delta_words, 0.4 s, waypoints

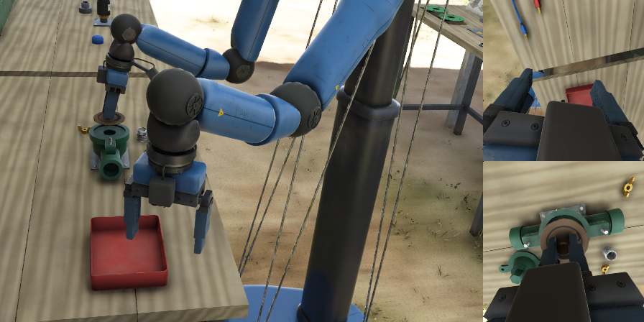R -283 668 1436, -19 98 -4, -21 0 98, 20. L -63 541 741, -2 100 -2, -98 -1 19, 94. Camera 810, 4 48 88, 100 -9 0

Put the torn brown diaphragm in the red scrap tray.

R right 42 down 8 near 151 ccw 19 close 19 L right 0
